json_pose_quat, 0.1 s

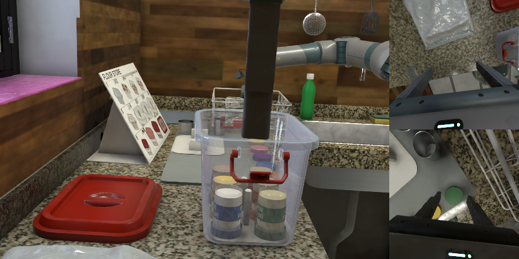R 471 -557 43, -1 0 -100, -63 -77 1, 76. L 480 555 310, 0 0 -100, 0 -100 0, 128. Base. Camera 485 1005 392, 13 -96 -23, -99 -14 4
{"right": {"position": [0.471, -0.557, 0.043], "rotation": [0.002, 0.942, -0.335, -0.002], "gripper": 0.076}, "left": {"position": [0.480, 0.555, 0.310], "rotation": [0.001, 1.000, 0.000, -0.001], "gripper": 0.128}, "base": [0.000, 0.000, 0.000]}

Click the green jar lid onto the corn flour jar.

{"right": {"position": [0.471, -0.557, 0.023], "rotation": [0.001, 0.942, -0.335, -0.001]}, "left": {"position": [0.480, 0.554, 0.310]}}
